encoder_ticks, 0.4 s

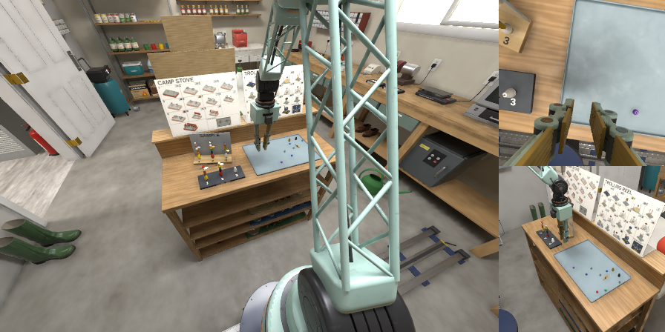R joints 12 34 109 1 38 -13, 736 -139 1008, 0 2 -100, 0 -100 -2, 28. Torso joints 150. Camera 57 182 1582, 67 -25 -70, -34 -94 0
2180,2433,3284,2064,2480,1903,28,150

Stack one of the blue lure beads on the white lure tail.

2260,2475,3250,2047,2466,1837,28,150
